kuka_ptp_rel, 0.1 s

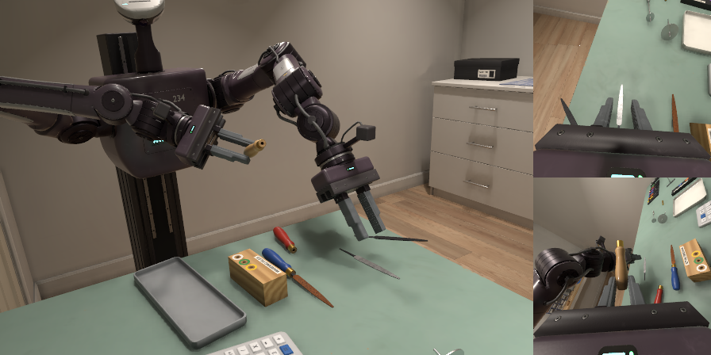R joints 130 53 -124 128 -17 -30 -10, 564 -47 197, 82 50 -28, 17 -68 -71, 21. L joints 109 2 -122 49 -53 8 141, 767 57 69, 58 -3 -81, -5 -100 0, 32. Torso joints 497. Camera 1190 -463 394, -77 56 -32, 61 79 -7

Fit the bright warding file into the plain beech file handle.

R: PTP_REL {A1 -0.24, A2 -0.15, A3 0.06, A4 -0.36, A5 0.44, A6 0.54, A7 -0.35}
R: GRIP(0.2)
L: PTP_REL {A1 -0.01, A2 0.14, A3 -0.01, A4 -0.02, A5 0.04, A6 0.04, A7 -0.14}
